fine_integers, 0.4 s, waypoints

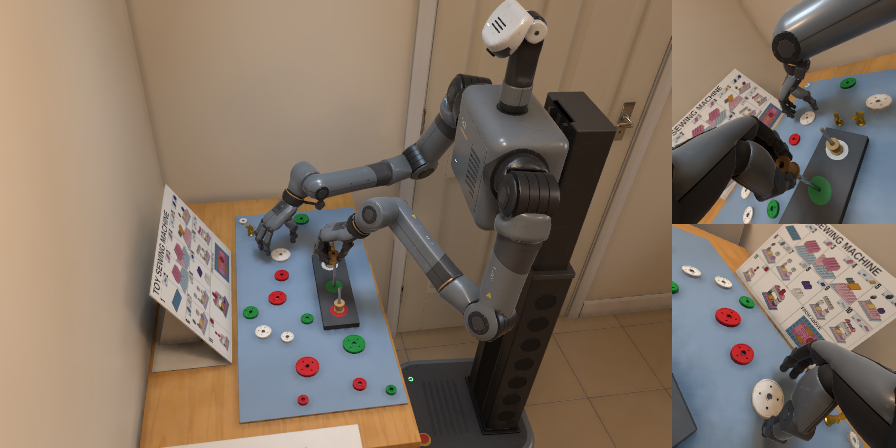R 585 -181 53, -2 -1 -100, 89 45 -2, 70, tips 17 4 123, 27 90 125, 6 90 125, -16 90 121. L 437 -20 146, 5 -2 -100, -90 44 -6, 13, tips 17 -33 123, 25 -63 125, 6 -61 125, -13 -56 121. Base. Camera 542 1134 1181, -7 -78 -63, -100 8 2
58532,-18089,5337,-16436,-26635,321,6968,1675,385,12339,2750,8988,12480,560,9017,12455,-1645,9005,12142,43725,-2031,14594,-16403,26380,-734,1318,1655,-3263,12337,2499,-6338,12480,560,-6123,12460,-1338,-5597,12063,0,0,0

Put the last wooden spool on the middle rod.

58550,-18198,4821,-16465,-26687,319,6966,1685,370,12338,2790,9003,12480,560,8947,12448,-1629,9024,12141,43650,-2014,14619,-16395,26379,-750,23,1771,-3832,12231,2507,-5924,12383,560,-5865,12360,-1364,-5589,12065,-60,0,-2
